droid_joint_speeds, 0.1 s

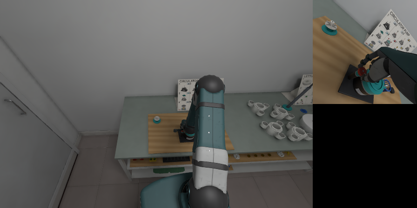R joints 19 56 121 -34 0, 514 -140 869, 0 0 -100, 95 -32 0, 2, tips 3 34 124, 28 58 126, 6 43 71. Torso joints 787. Camera 18 159 1739, 67 -12 -73, -18 -98 0

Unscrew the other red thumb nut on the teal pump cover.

[0.00, 0.00, 0.00, 0.00, 0.00, 1.00, -0.049, -0.049, 0.007, 0.029, 0.047, 0.014, 0.000, 0.000, 0.000, 0.000]
